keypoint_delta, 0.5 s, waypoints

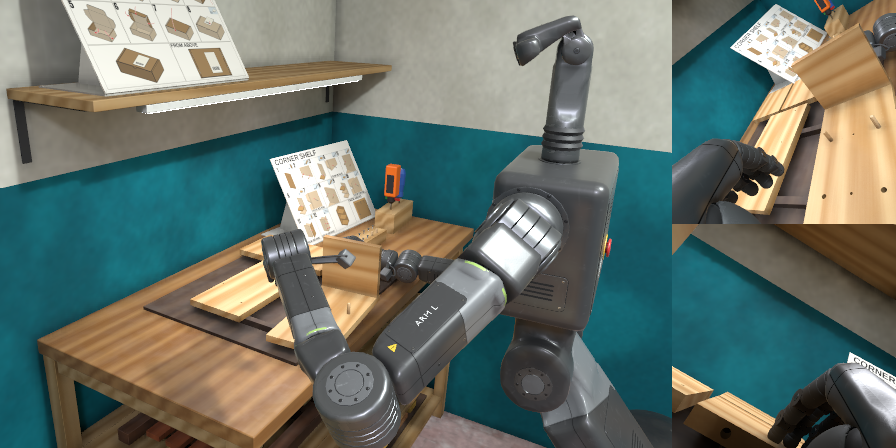R 6 647 1499, -79 56 26, -49 -83 28, 19, tips 15 26 124, 21 57 125, 4 62 126, -12 60 122, -27 56 110. L -67 524 1018, -2 97 26, 9 26 -96, 96, tips 16 11 123, 21 -104 125, 4 -101 126, -13 -101 123, -28 -95 107. Base. Camera 689, 1 34 94, 100 -3 0

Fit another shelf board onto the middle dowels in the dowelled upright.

R498482501494489505511518495t503527491i499487495m500490496r500495498l499500500 L490495504511497527510500491t499486501i500511500m500507499r500507499l501503502 B500500500
